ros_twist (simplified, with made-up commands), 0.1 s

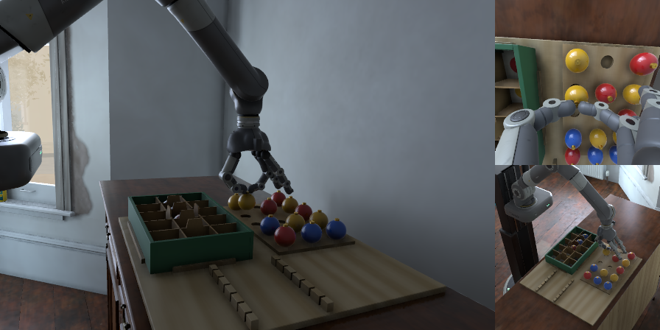R 657 50 1039, 4 0 -100, 100 1 4, 3, tips 0 -15 158, 30 111 168, 0 11 160, -30 111 167. Base. Camera 261 -821 1277, 40 90 -17, 91 -40 5

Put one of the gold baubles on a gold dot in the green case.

twist: {linear: {x: -0.002, y: -0.003, z: 0.049}, angular: {x: 0.00, y: 0.00, z: 0.00}}
gripper: {position: 0.000}
thumb: {thumb_x: 0.000, thumb_y: 0.000, thumb_z: 0.000}
index: {index_x: 0.000, index_y: 0.000, index_z: 0.000}
middle: {middle_x: 0.000, middle_y: 0.000, middle_z: 0.000}
ring: {ring_x: 0.000, ring_y: 0.000, ring_z: 0.000}
cmd_vel: {linear: {x: 0.000, y: 0.000}, angular: {z: 0.00}}
